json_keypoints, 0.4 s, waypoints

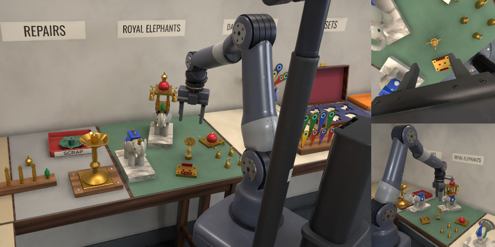R 478 -135 176, 1 1 -100, -79 -62 -2, 64. Base. Camera -399 838 807, 61 -66 -45, -70 -71 8
{"arm": {"points": [476.3, -136.3, 295.5, 511.1, -108.6, 176.3, 444.6, -160.5, 174.7]}, "base": [0.0, 0.0, 0.000]}

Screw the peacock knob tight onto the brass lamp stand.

{"arm": {"points": [474.4, -141.5, 227.8, 508.8, -115.8, 108.1, 441.3, -166.3, 107.5]}, "base": [-0.1, 0.1, 0.000]}
